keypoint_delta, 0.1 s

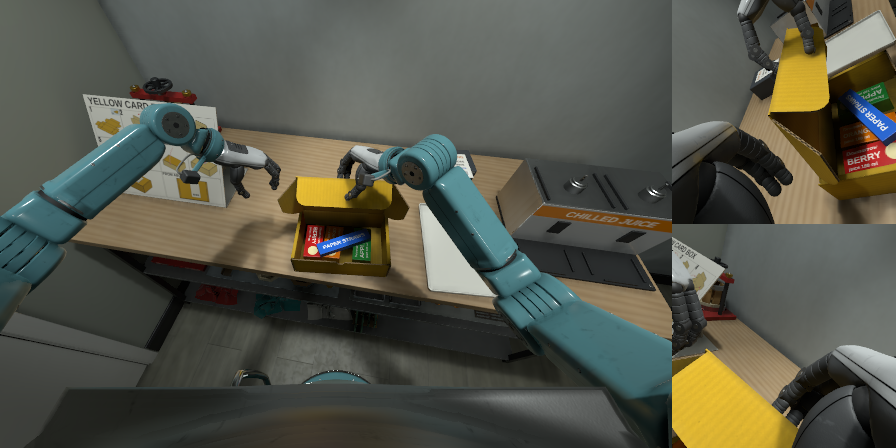R 24 419 412, -40 91 5, -25 -16 96, 39, tips 18 16 124, 22 72 126, 4 68 125. L -184 444 422, 1 100 0, -89 1 -46, 52, tips 15 -14 124, 21 -80 125, 4 -81 126. Base. Head 0 54. Camera 1406, 0 81 58, 100 0 0

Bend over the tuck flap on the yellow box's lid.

R500478504502500495499499505t499497499i500504499m500507500 L506501514503499504497499496t500500500i500500500m500500500
